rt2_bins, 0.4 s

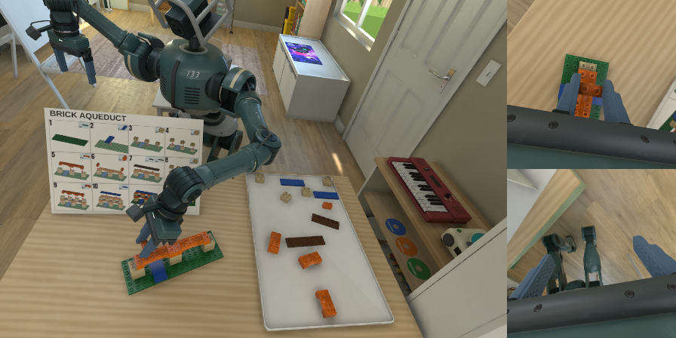R 359 -211 1074, 0 0 -100, 0 -100 0, 110. L 659 294 909, 38 -30 -87, -60 -80 1, 30. Base. Camera 923 599 1526, -72 -22 -66, -42 89 17

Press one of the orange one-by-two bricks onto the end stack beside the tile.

0 128 128 128 128 128 128 0 153 115 122 129 129 132 255 128 128 128
